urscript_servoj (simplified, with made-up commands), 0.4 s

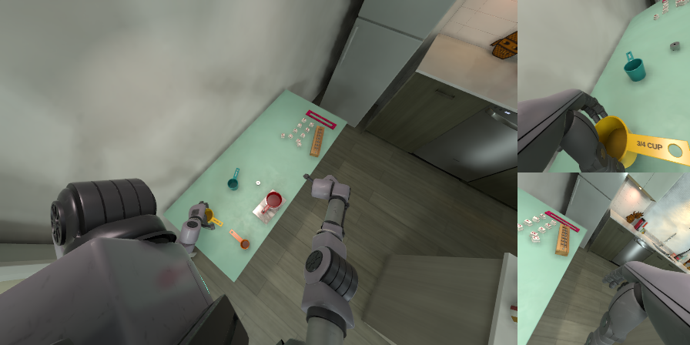R joints 48 -23 17 139 35 -141, 617 89 207, 0 0 -100, 100 0 0, 96, tips 15 -12 123, 26 105 124, 5 106 125, -16 106 122, -40 102 103. L joints -49 2 87 -61 -37 115, 65 352 90, -1 1 -100, -45 -89 0, 71, tips 16 2 124, 24 -84 125, 5 -85 125, -12 -43 56, -28 -40 51. Torso joints 790. Base. Camera 195 48 1030, 24 33 -92, 81 -59 0
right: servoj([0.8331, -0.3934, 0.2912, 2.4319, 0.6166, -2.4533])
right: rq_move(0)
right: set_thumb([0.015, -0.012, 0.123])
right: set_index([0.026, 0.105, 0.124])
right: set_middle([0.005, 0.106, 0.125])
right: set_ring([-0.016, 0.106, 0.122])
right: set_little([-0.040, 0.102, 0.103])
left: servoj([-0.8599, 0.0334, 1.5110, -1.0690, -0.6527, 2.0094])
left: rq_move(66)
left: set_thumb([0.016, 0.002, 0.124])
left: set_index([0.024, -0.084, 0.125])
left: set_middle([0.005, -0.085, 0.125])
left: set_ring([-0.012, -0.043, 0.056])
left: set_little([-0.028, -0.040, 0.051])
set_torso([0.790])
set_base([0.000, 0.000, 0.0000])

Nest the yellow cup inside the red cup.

left: servoj([-0.8218, 0.0119, 1.6104, -1.0013, -0.5446, 1.6318])
left: rq_move(106)
left: set_thumb([0.017, -0.019, 0.124])
left: set_index([0.023, -0.075, 0.125])
left: set_middle([0.005, -0.075, 0.124])
set_base([0.000, 0.000, 0.0001])
